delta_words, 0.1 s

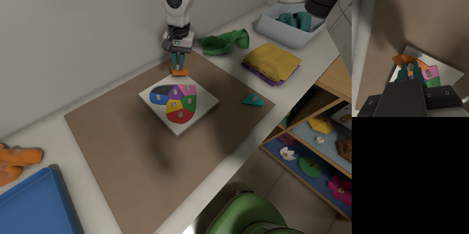R 9 352 443, 0 100 0, 98 0 -21, 16. Base. Head -40 60. Camera 436, 0 87 50, 100 0 0

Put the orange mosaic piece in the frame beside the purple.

R left 15 near 18 ccw 18 close 16 B500500500
